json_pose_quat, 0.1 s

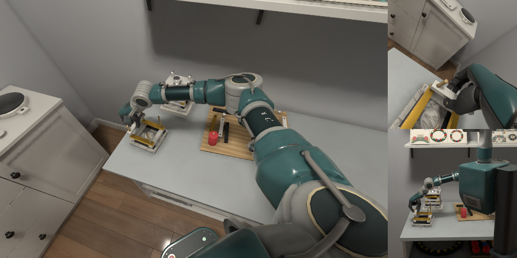R 636 10 104, 1 -1 -100, 70 71 0, 17, tips 16 29 125, 21 61 126, 5 60 126, -10 41 67, -21 39 60. Base. Head -26 54. Camera 121 -35 674, 53 -26 -81, -44 -90 0
{"arm": {"position": [0.636, 0.010, 0.104], "rotation": [0.008, 0.380, 0.925, -0.004], "gripper": 0.017, "thumb": [0.016, 0.029, 0.125], "index": [0.021, 0.061, 0.126], "middle": [0.005, 0.060, 0.126], "ring": [-0.010, 0.041, 0.067], "little": [-0.021, 0.039, 0.060]}, "base": [0.000, 0.000, 0.000], "head": [-0.459, 0.936]}

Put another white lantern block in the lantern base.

{"arm": {"position": [0.636, 0.009, 0.110], "rotation": [0.007, 0.380, 0.925, -0.005], "gripper": 0.025, "thumb": [0.016, 0.024, 0.124], "index": [0.020, 0.067, 0.125], "middle": [0.005, 0.066, 0.125]}}
